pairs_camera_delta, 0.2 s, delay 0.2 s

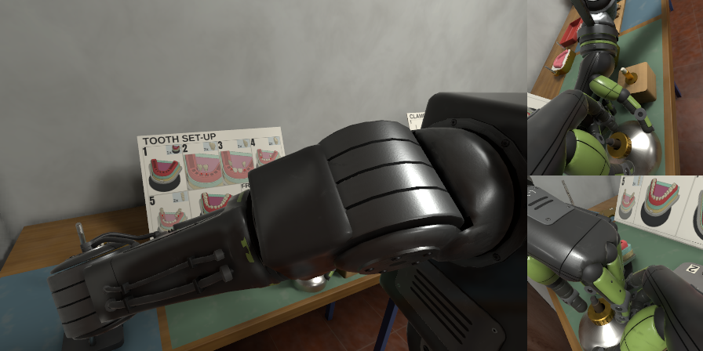R 110 214 649, -40 83 -38, -88 -23 42, 45, tips 17 5 124, 17 88 126, 6 44 67, -10 41 59, -21 40 54. L 108 196 629, -5 92 40, -55 31 -78, 25, tips 15 -18 124, 15 -75 126, 7 -42 70, -10 -40 62, -22 -40 56. Base. Camera 482, 4 -91 -41

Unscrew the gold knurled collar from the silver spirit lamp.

R: position x=+1 y=+4 z=+2 rotation rx=+0.2 ry=+0.0 rz=-0.1 grip=-15 thumb thumb_x=-5 thumb_y=+8 thumb_z=+0 index index_x=+0 index_y=-7 index_z=+0 middle middle_x=+0 middle_y=+0 middle_z=+1 ring ring_x=+0 ring_y=+0 ring_z=+0 little little_x=+0 little_y=+0 little_z=+0 | L: position x=-1 y=+0 z=+1 rotation rx=-1.7 ry=+41.5 rz=+17.2 grip=-1 thumb thumb_x=+0 thumb_y=+0 thumb_z=+0 index index_x=+0 index_y=+0 index_z=+0 middle middle_x=-1 middle_y=-1 middle_z=+3 ring ring_x=+0 ring_y=+0 ring_z=+4 little little_x=+0 little_y=+0 little_z=+3 | base forward=+0 left=+0 turn_left=+0.0
